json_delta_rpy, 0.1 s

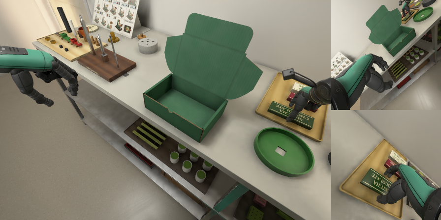R 511 -457 878, 0 0 -100, 78 -62 -1, 70, tips 15 4 125, 24 90 126, 6 89 125, -10 40 66, -21 39 60. L 414 252 1046, 6 -6 -100, -64 76 -9, 40, tips 15 -20 124, 23 -74 125, 6 -74 125, -10 -40 66, -21 -39 59. Base. Head 0 41. Camera 133 0 1305, 67 0 -74, 0 -100 0

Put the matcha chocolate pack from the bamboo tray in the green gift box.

{"right": {"position": {"x": 0.0, "y": -0.4, "z": -5.5}}}
